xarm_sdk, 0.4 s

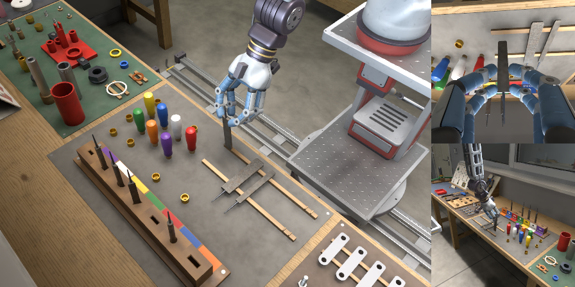R 642 -119 143, 46 -2 -89, 3 100 0, 15, tips 18 -16 146, 18 16 146, -18 17 147, -18 -17 147. Camera 1086 286 786, -44 -45 -78, -72 69 0
arm.set_servo_cartesian([641.8, -118.8, 143.1, -179.7, 27.1, 178.4])
arm.set_gripper_position(104)
arm.move_thumb(18.5, -15.8, 146.5)
arm.move_index(18.4, 15.7, 146.2)
arm.move_middle(-18.4, 16.6, 146.6)
arm.move_ring(-18.4, -16.5, 146.6)

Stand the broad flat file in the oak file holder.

arm.set_servo_cartesian([736.3, -99.3, 172.5, -179.7, 36.6, 179.3])
arm.set_gripper_position(106)
arm.move_thumb(18.5, -16.2, 146.6)
arm.move_index(18.4, 15.7, 146.7)
arm.move_middle(-18.4, 9.4, 144.6)
arm.move_ring(-18.4, -9.7, 144.1)
